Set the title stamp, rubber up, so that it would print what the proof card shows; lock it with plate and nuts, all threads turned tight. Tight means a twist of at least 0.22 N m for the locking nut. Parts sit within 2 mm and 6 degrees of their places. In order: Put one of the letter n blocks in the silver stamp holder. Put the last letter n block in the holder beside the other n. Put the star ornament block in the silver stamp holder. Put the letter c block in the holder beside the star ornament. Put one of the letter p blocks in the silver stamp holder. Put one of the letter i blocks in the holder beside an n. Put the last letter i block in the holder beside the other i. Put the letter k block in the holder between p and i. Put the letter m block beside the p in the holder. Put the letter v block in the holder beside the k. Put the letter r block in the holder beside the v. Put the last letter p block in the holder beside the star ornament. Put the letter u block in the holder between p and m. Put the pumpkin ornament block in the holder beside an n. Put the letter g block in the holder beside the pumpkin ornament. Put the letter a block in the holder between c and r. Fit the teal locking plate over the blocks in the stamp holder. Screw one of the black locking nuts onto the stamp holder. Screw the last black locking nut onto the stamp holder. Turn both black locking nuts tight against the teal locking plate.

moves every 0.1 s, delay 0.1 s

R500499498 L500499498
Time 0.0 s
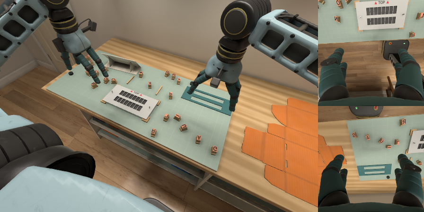C552 R543581325500600500414500551112t519434631i519566631m481566631r481434631e586536262 L441575348500600500586500449112t519566631i519434631m481434631r481566631e395553296 E531552

B501502500
B503508501
R500500499 B505516501
B508524502
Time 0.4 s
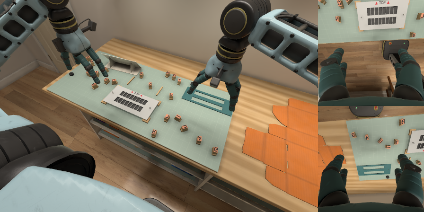C552 R543581325500600500414500551112t519434631i519566631m481566631r481434631e586536262 L441575348500600500586500449112t519566631i519434631m481434631r481566631e395553296 E531552

B511531503
B513537503
B515543503
B516548504
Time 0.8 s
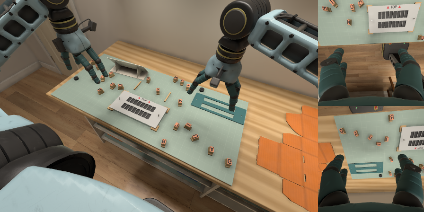C552 R543581325500600500414500551112t519434631i519566631m481566631r481434631e585536263 L441575348500600500586500449112t519566631i519434631m481434631r481566631e395553296 E531552

B517552505
B519555505
B520557505
B520558505
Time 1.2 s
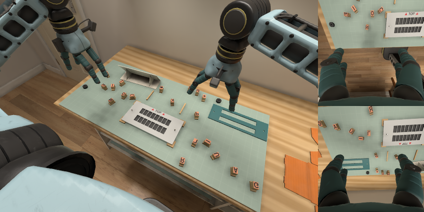C552 R543581325500600500414500551112t519434631i519566631m481566631r481434631e588536260 L441575348500600500586500449112t519566631i519434631m481434631r481566631e397553294 E531552

B520559505
B519558505
B518555505
L501499498 B517551504
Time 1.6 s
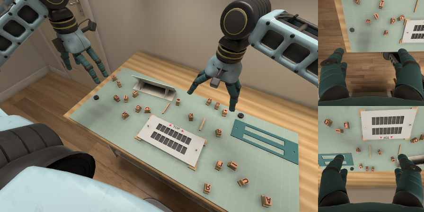C552 R543581325500600499414500551112t519434631i519566631m481566631r481434631e588536259 L441575347500600500586500449112t519566631i519434631m481434631r481566631e397553293 E531552

B516547504
B515542503
B513536503
B510530503
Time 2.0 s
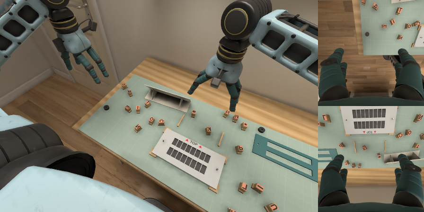C552 R543581325500600499414500551112t519434631i519566631m481566631r481434631e588536260 L442575347500600500586500449112t519566631i519434631m481434631r481566631e397553294 E531552

B508523502
B505515501
B502507501
hold
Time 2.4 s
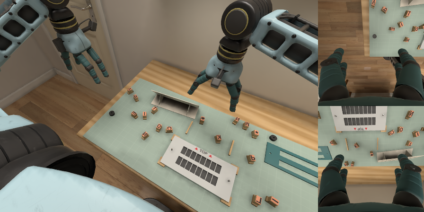C552 R544581324500600499414501551112t519434631i519566631m481566631r481434631e588536261 L442575347500600500586500449112t519566631i519434631m481434631r481566631e396553295 E531552

hold
hold
hold
hold
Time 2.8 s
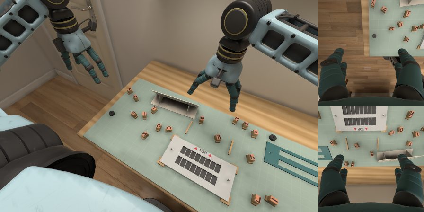C552 R543581325500600500414500551112t519434631i519566631m481566631r481434631e586536262 L441575348500600500586500449112t519566631i519434631m481434631r481566631e395553297 E531552

R500496499e499497501 L500496499e500496501
R501488498e499490500 L501488498e500488501
R501479497e499482500 L501478497e501481502
R501472498e498476501 L501471498e501475502
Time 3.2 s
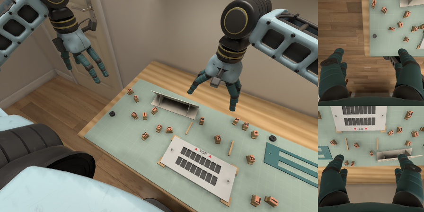C552 R543580325500600500414500551112t519434631i519566631m481566631r481434631e586537262 L441575348500600500586500449112t519566631i519434631m481434631r481566631e395553296 E531552

R500470498e498473501 L500469498e501472502
R500472499e498473501 L500471499e500472501
R500477498e499476501 L500477499e500474499
Re500483501 Le499482499
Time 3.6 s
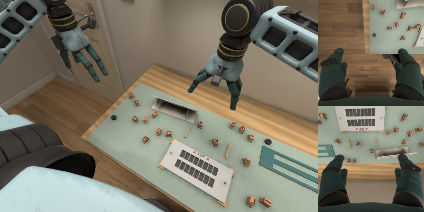C552 R543579325500600500414500551112t519434631i519566631m481566631r481434631e586536262 L441573348500600500586500449112t519566631i519434631m481434631r481566631e395552296 E531552

hold
hold
hold
hold
E491502
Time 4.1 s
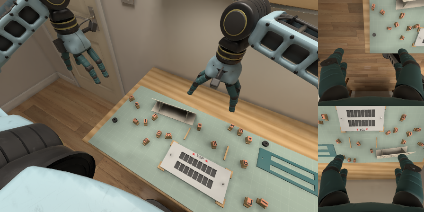C552 R543581325500600499414500551112t519434631i519566631m481566631r481434631e586537262 L441576348500600500586500449112t519566631i519434631m481434631r481566631e395553296 E531552

E468506
E436512
E410517
L501499498 E400518
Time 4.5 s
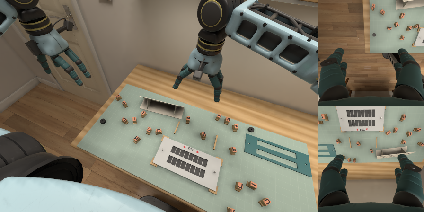C553 R532581329500600500409500541112t519434631i519566631m481566631r481434631e582536272 L428575340500600500591500459112t519566631i519434631m481434631r481566631e388552284 E524553

E411516
R501499499 E441511
hold
hold
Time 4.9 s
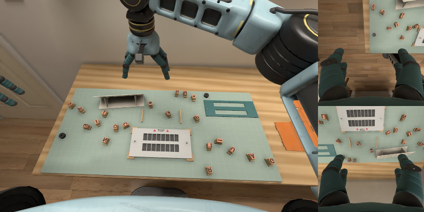C557 R490579334500600500400500502112t519434631i519566631m481566631r481434631e559535301 L390573304500600500600500498112t519566631i519434631m481434631r481566631e375551236 E501557

hold
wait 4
L502500499500501500500
L504502501500504499500
L509507503500508498500
